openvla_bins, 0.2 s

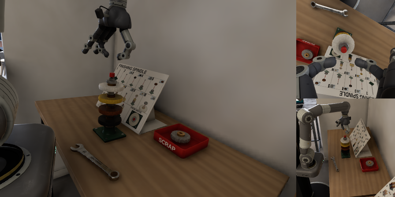R -135 -157 654, -17 93 31, -86 -29 41, 43, tips 0 -34 157, 30 116 164, 0 32 160, -30 115 164. Camera 374, 11 -95 -28

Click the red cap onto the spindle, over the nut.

129 121 126 128 128 128 75 128 128 129 128 130 126 128 128 128 128 131 126
